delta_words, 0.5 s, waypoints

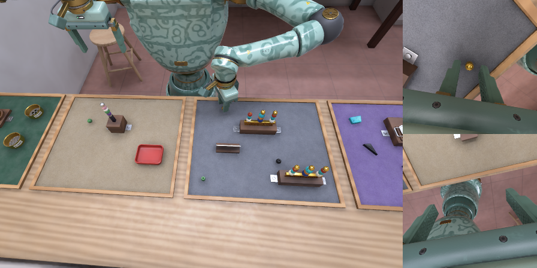R -311 399 528, 0 100 0, -100 0 6, 110. L 52 630 478, 1 100 1, -37 -1 93, 30. Base. Camera 657, -4 87 49, 100 5 0

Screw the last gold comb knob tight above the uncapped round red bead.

R right 0 L right 1 down 12 tipaway 0 B500500500
